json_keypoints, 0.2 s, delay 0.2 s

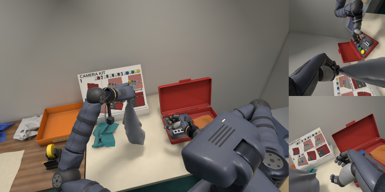R 516 -83 202, 58 67 -47, 75 -66 0, 40, tips 15 20 124, 21 74 125, 4 75 125, -13 75 122, -28 76 110. L 590 92 399, 64 -21 -74, 15 98 -14, 0, tips 13 -51 122, 23 -53 127, 2 -49 126, -13 -47 122, -28 -49 109. Base. Camera -77 249 977, 72 -26 -64, -39 -92 -7
{"right": {"points": [446.5, -163.0, 257.8, 493.8, -63.4, 201.7, 538.9, -103.0, 201.5], "thumb": [14.8, 19.6, 124.1], "index": [21.1, 74.4, 125.5], "middle": [3.8, 74.7, 125.4], "ring": [-12.7, 74.5, 121.5], "little": [-27.9, 76.4, 109.6]}, "left": {"points": [513.7, 116.8, 488.1, 591.9, 101.7, 397.8, 588.9, 82.1, 400.6], "thumb": [12.7, -51.1, 121.8], "index": [23.2, -53.2, 126.5], "middle": [1.6, -49.5, 125.6], "ring": [-12.6, -46.9, 121.9], "little": [-27.7, -48.8, 109.3]}, "base": [0.0, 0.0, 0.000]}

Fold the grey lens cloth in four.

{"right": {"points": [446.4, -163.4, 257.8, 493.6, -63.7, 201.8, 538.8, -103.3, 201.6], "thumb": [14.9, 20.0, 124.2], "index": [21.1, 74.2, 125.5], "middle": [3.8, 74.3, 125.3], "ring": [-12.7, 73.8, 121.5], "little": [-27.9, 76.6, 109.6]}, "left": {"points": [514.4, 116.9, 485.6, 594.1, 98.9, 397.1, 593.6, 79.8, 402.9], "thumb": [19.4, -77.5, 106.3], "index": [18.4, -29.6, 115.3], "middle": [5.1, -39.9, 119.6], "ring": [-12.6, -47.7, 122.0]}, "base": [-0.1, 0.0, 0.000]}
